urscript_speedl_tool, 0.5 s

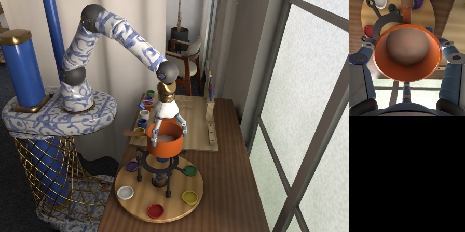R -6 593 798, 0 100 0, 52 0 85, 133, tips 0 -75 148, 66 37 147, -63 36 147. Base. Camera 840, 3 54 84, 100 -5 0

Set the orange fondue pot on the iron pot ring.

speedl(in_tool([-0.014, -0.070, 0.025, 0.00, 0.00, 0.03]), a=5)
rq_move(44)
set_thumb([0.000, 0.000, 0.000])
set_index([0.000, 0.000, 0.000])
set_middle([0.000, 0.000, 0.000])
set_base([0.000, 0.000, 0.000])
